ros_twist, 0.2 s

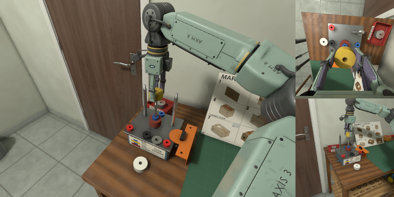R 659 168 257, 0 0 -100, 100 -4 0, 52. Base. Head 22 35. Camera 238 33 545, 76 30 -58, 37 -93 0

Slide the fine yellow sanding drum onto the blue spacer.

twist: {linear: {x: 0.002, y: -0.003, z: -0.030}, angular: {x: 0.00, y: 0.00, z: 0.00}}
gripper: {position: 0.046}
cmd_vel: {linear: {x: 0.000, y: 0.000}, angular: {z: 0.00}}
head: {pan: 0.00, tilt: 0.00}
